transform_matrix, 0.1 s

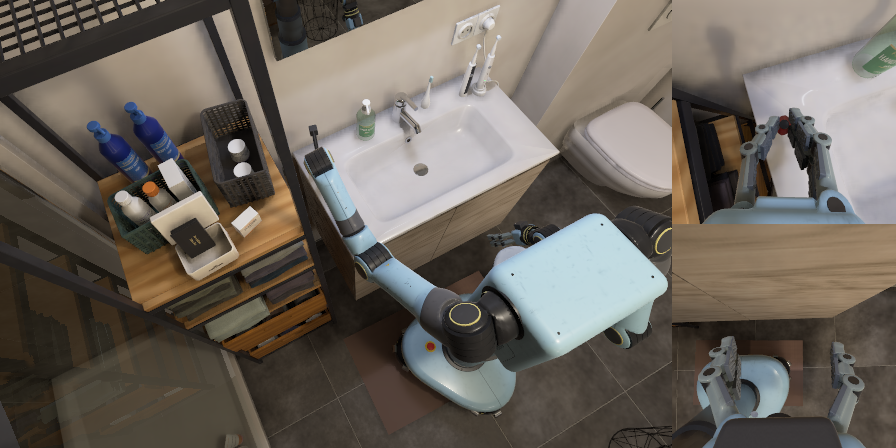R 278 -239 713, 50 0 -86, 1 -100 0, 104. L 716 284 1007, 55 -19 -82, -34 -94 -1, 12. Camera 19 517 2094, 39 -15 -91, -46 -89 -5
right matrix: 0.864 0.006 0.503 0.278 0.007 -1.000 0.001 -0.239 0.503 0.002 -0.864 0.713; gripper: 0.104
left matrix: 0.766 -0.338 0.547 0.716 -0.279 -0.941 -0.191 0.284 0.579 -0.007 -0.815 1.007; gripper: 0.012

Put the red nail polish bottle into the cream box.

left matrix: 0.744 -0.380 0.550 0.701 -0.322 -0.925 -0.203 0.275 0.586 -0.026 -0.810 1.028; gripper: 0.000
